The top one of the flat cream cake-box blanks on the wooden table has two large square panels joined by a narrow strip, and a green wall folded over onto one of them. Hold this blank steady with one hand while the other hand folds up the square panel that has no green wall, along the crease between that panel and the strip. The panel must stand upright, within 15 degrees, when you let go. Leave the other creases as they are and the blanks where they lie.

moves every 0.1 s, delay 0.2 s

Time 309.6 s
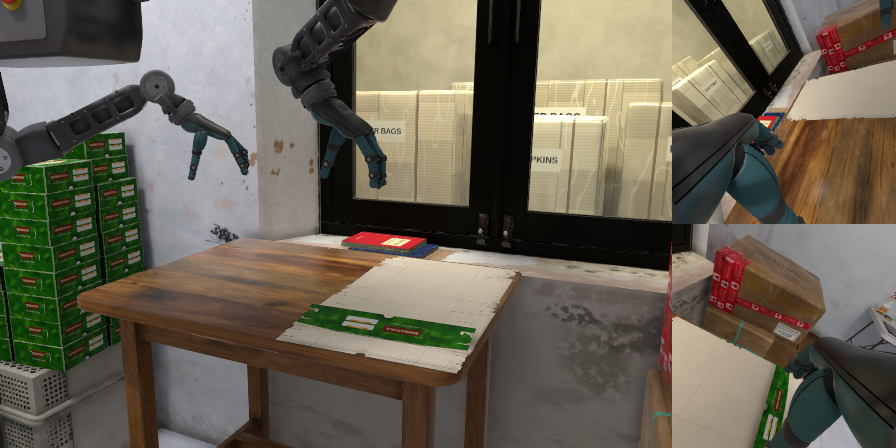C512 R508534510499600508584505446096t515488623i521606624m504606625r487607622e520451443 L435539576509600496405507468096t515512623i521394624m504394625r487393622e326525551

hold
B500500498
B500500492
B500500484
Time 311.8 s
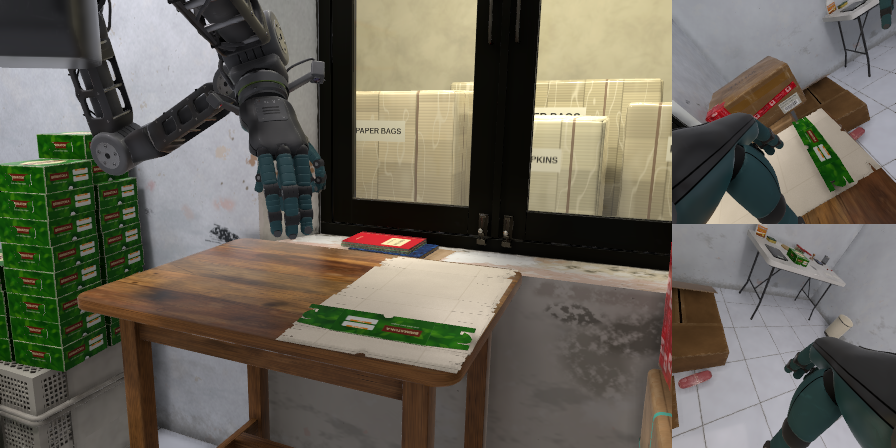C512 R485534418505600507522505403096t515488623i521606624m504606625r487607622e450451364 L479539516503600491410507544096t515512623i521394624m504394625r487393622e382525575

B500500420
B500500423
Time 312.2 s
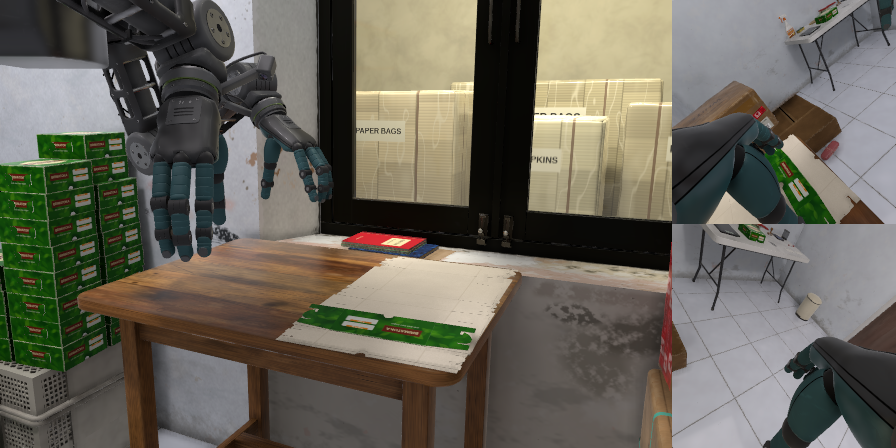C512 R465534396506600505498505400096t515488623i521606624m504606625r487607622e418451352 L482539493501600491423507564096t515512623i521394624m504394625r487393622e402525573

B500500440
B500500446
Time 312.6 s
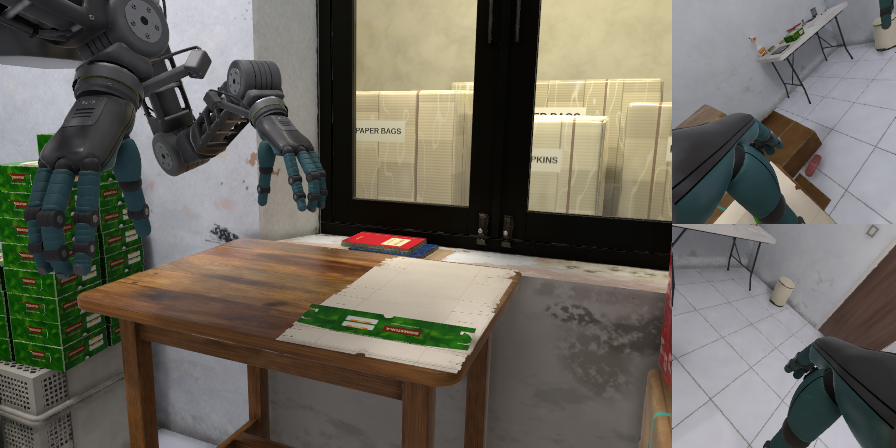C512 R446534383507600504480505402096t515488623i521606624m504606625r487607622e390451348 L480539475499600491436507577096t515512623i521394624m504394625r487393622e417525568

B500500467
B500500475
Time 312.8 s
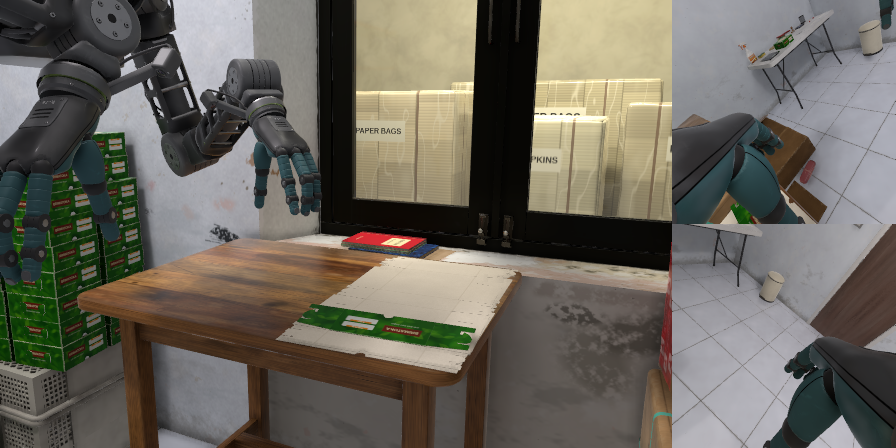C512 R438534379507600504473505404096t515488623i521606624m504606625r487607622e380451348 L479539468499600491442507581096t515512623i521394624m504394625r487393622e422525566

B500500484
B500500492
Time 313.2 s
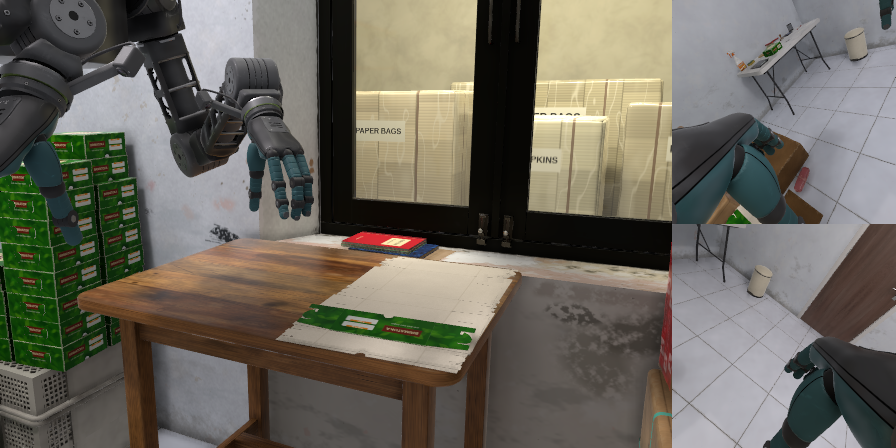C512 R431534375507600503467505406096t515488623i521606624m504606625r487607622e369451349 L477539462498600491447507585096t515512623i521394624m504394625r487393622e428525563

hold
R500503500e500503500 L500503500e500503500
R500510500e500510500 L500510500e500510500
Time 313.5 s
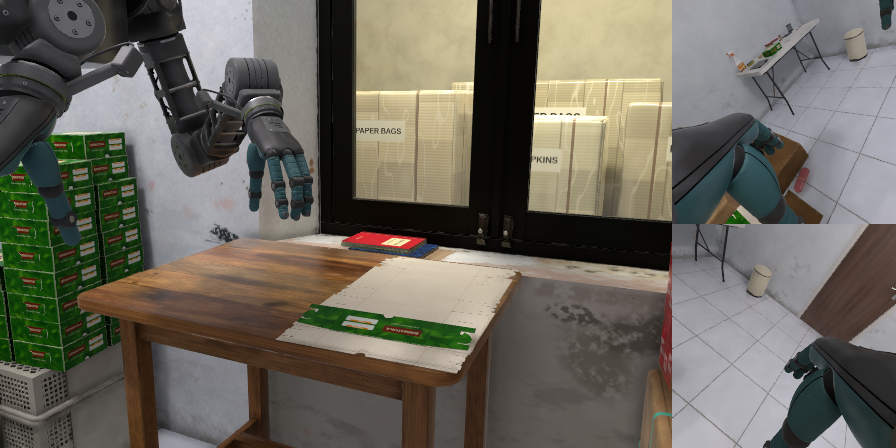C512 R431534376507600503467505406096t515488623i521606624m504606625r487607622e368451349 L477539462498600491447507585096t515512623i521394624m504394625r487393622e428525563

R500519500e500518500 L500519500e500518500
R500525500e501524500 L500525500e499522501
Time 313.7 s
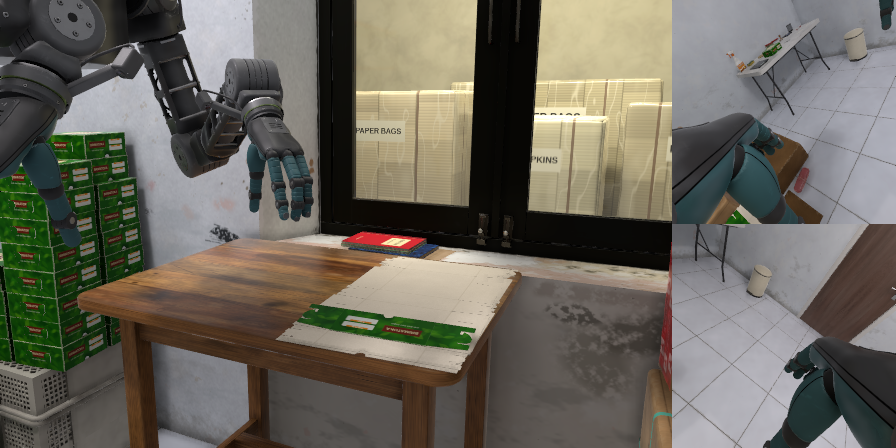C512 R431535375507600503467505406096t515488623i521606624m504606625r487607622e368452349 L477540462498600491447507585096t515512623i521394624m504394625r487393622e428525563

R500527500e501525500 L500527500e498522501
R500524500e500523500 L500525500e499521501
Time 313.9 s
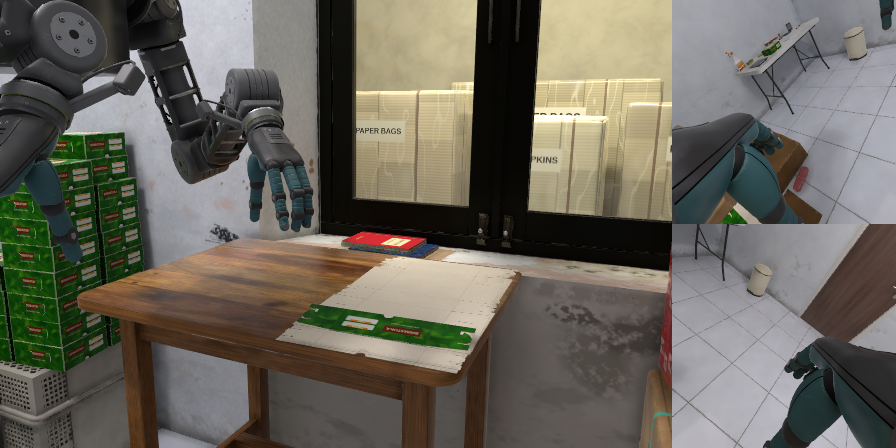C512 R431540375507600503467505406096t515488623i521606624m504606625r487607622e368455349 L477544462498600491447507585096t515512623i521394624m504394625r487393622e428529563

R500522500e500521500 L500522500e500521501
R500520500e500520500 L500520500e500521500
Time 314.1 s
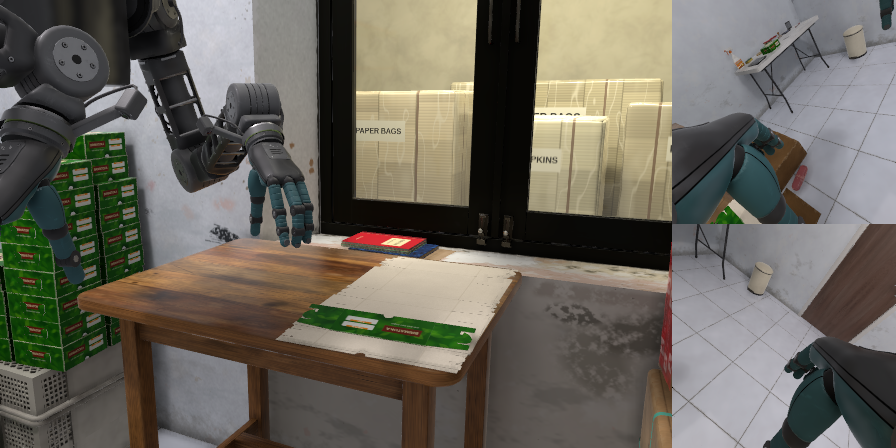C512 R431545376507600503467505406096t515488623i521606624m504606625r487607622e369461349 L477550462498600491447507585096t515512623i521394624m504394625r487393622e428534563

R500516500e499518500 L500516500e501521499
Re498511500 Le502516498
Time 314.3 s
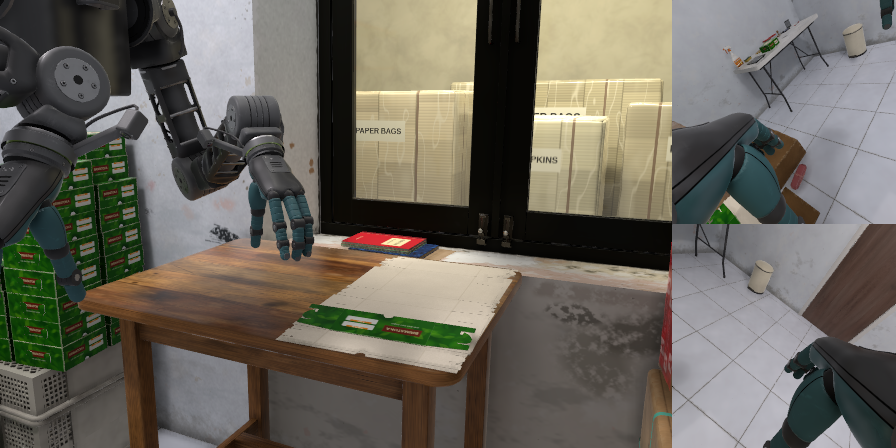C512 R431550376507600503467505406096t515488623i521606624m504606625r487607622e369465349 L477554462498600491447507585096t515512623i521394624m504394625r487393622e428538563

R500502500
hold
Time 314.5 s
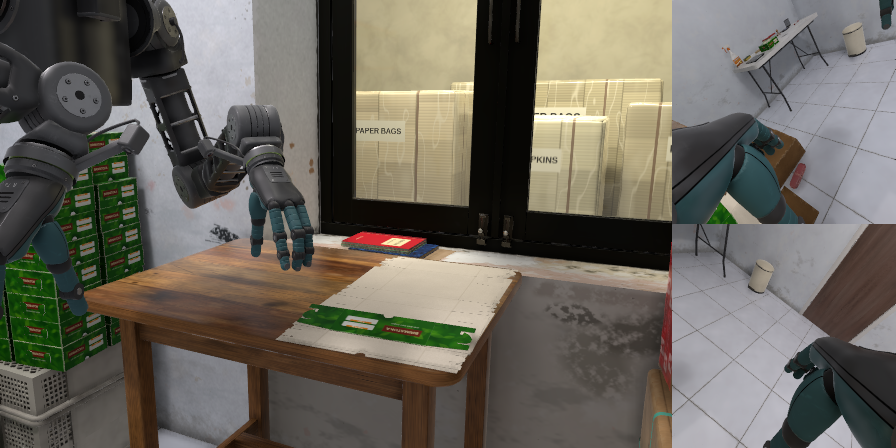C512 R431553376507600503467505406096t515488623i521606624m504606625r487607622e369469349 L477558462498600491447507585096t515512623i521394624m504394625r487393622e428542563

hold
hold
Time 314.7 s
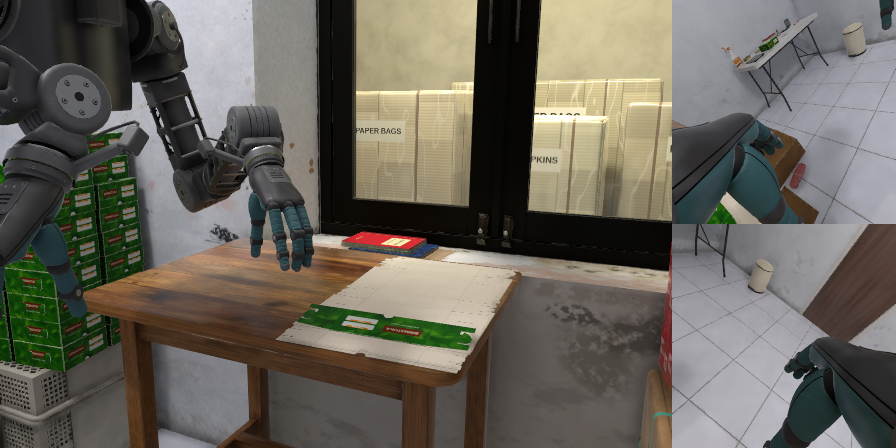C512 R431553375507600503467505406096t515488623i521606624m504606625r487607622e368470349 L477557462498600490447507585096t515512623i521394624m504394625r487393622e428544562

hold
Rt515509502i501506498m500502500 L500501500
Rt545536498i502518491m500514497r499507498
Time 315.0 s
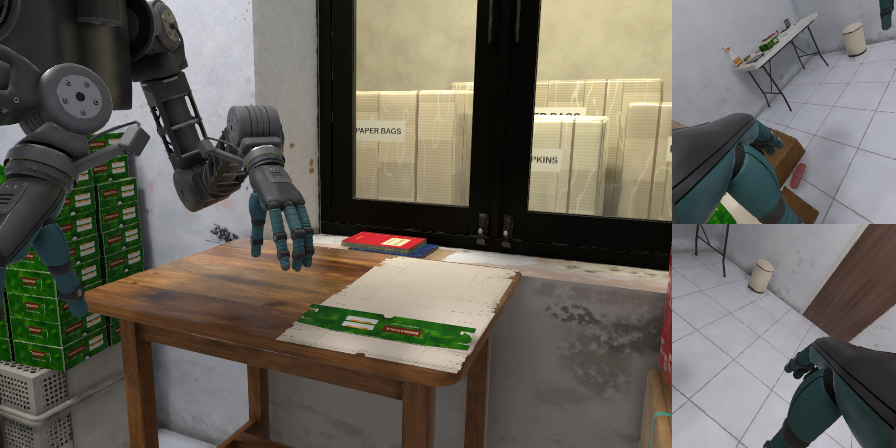C512 R431553376507600503467505406096t515488623i521606624m504606625r487607622e368470349 L477557462498600491447507585096t515512623i521394624m504394625r487393622e428544562

Rt559566481i504527484m500523494r498516493
Rt542587461i505531477m500535485r496531482
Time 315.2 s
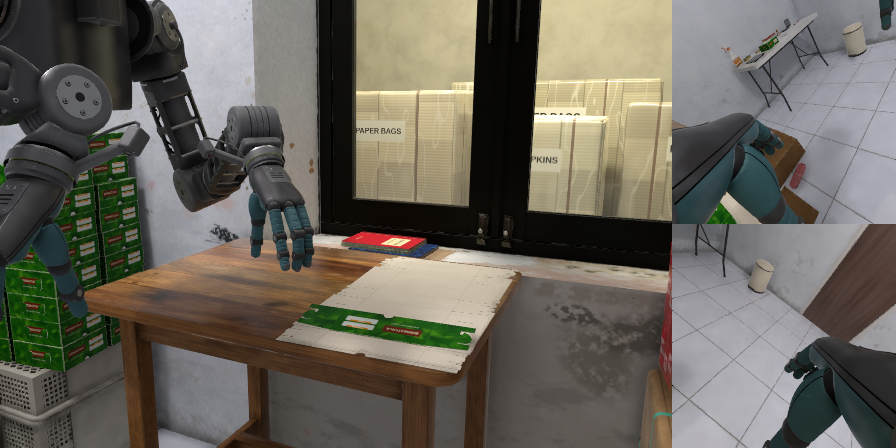C512 R431553376507600503467505406096t518489624i521607624m504607625r487607622e368470349 L477557462498600491447507585096t515512623i521394624m504394625r487393622e428544563

Rt503583453i503520483m501530483
Rt480555467i502510490r497520484
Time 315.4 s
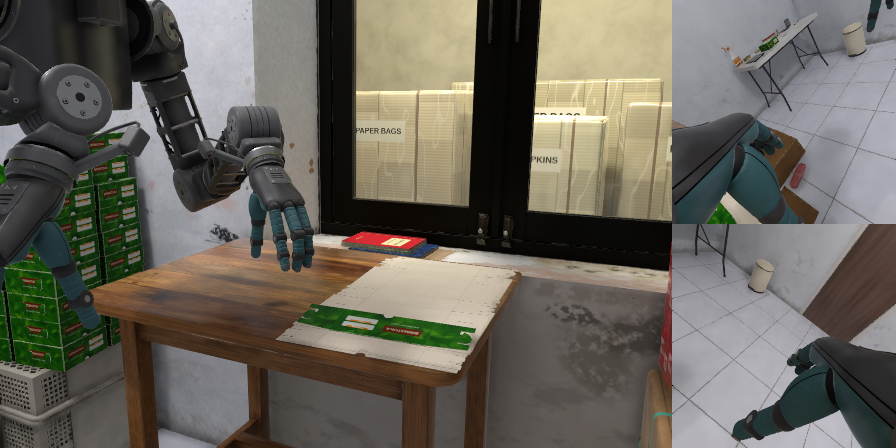C512 R431553376507600503467505406087t558518622i523621617m504619623r487614619e368470349 L477558462498600491447507585096t515512623i521394624m504394625r487393622e428544563

Rt480525486i500502498m500509492r498509491
Rt493504500i497493506m500498502r499505495
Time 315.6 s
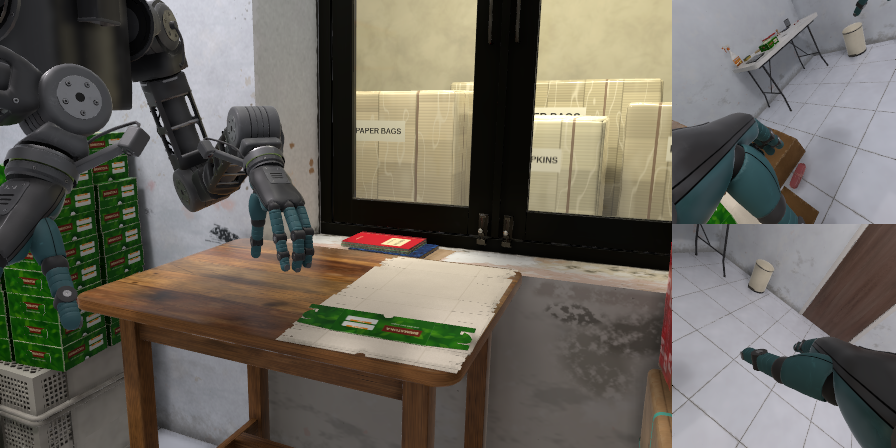C512 R431553376507600503467505406049t579577590i526638603m504642612r484635607e368470349 L477558462498600491447507585096t515512623i521394624m504394625r487393622e428544563

Rt496489508i491466522m499465519r500482513
Rt490474512i490433526m500415509r503436520
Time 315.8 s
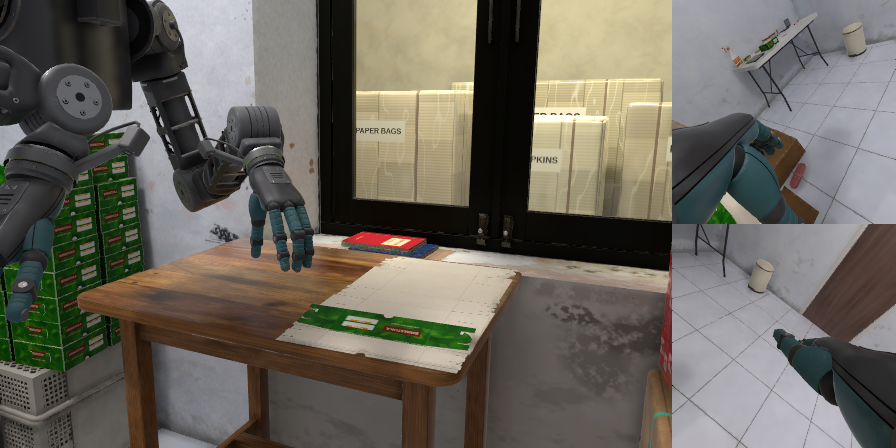C512 R431553376507600503467505406029t561600576i526639602m505649606r483642600e368470349 L477558462498600491447507585096t515512623i521394624m504394625r487393622e428544563

Rt478461508i494424516m501405473r507403490
Rt467454496i500441502m502433453r507420455
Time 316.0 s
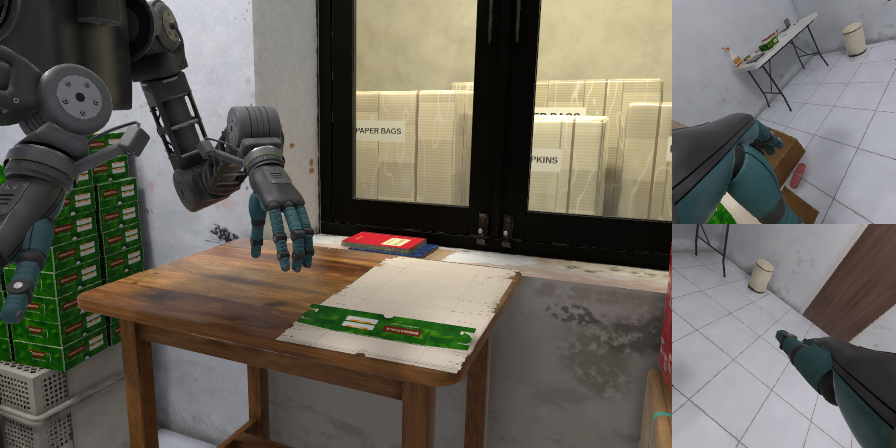C512 R431553376507600503467505406022t559599580i522630611m504641613r482640602e368470349 L477558462498600491447507585096t515512623i521394624m504394625r487393622e428544563

Rt474468494i502471496r505459452
Rt485482495i501491498
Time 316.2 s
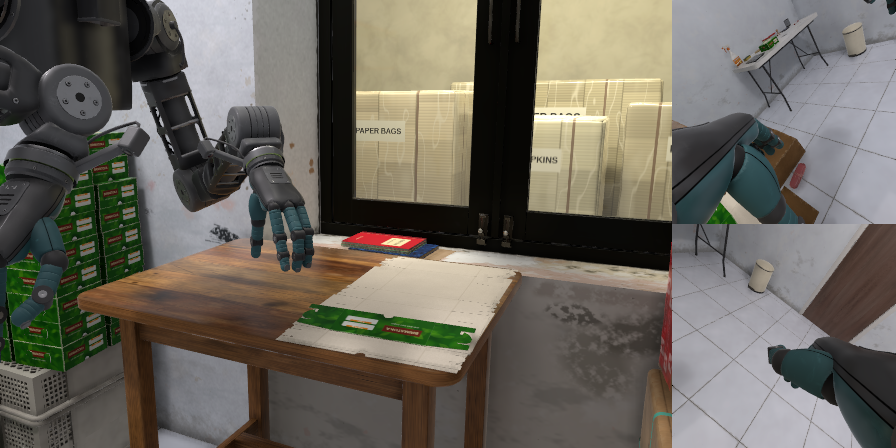C512 R431553376507600503467505406000t548579588i516580629m504569616r485580618e368470349 L477558462498600491447507585096t515512623i521394624m504394625r487393622e428544563

Ri500497499m501498493r500499493
Rt498498498r500501495
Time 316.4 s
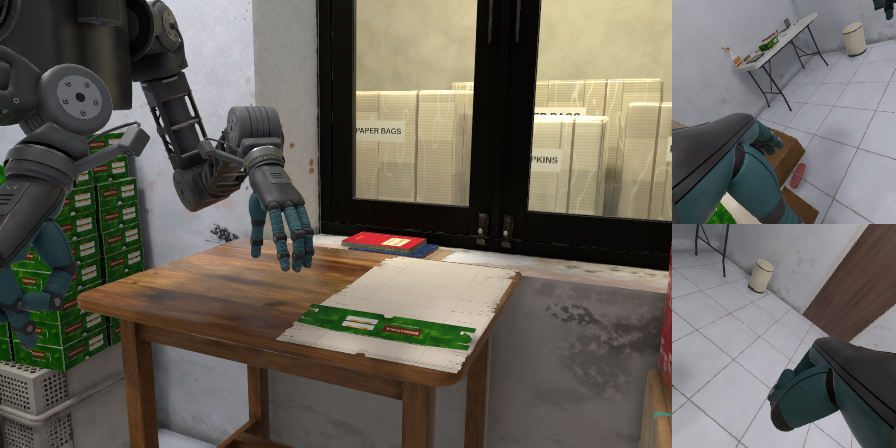C512 R431553376507600503467505406000t530551584i517551626m506545581r490541576e368470349 L477558462498600491447507585096t515512623i521394624m504394625r487393622e428544563

Rt498498499r500501496 Lt514491502i501494498m500497500
Rt498499499m500500499 Lt545465498i502482491m500486497r499494498
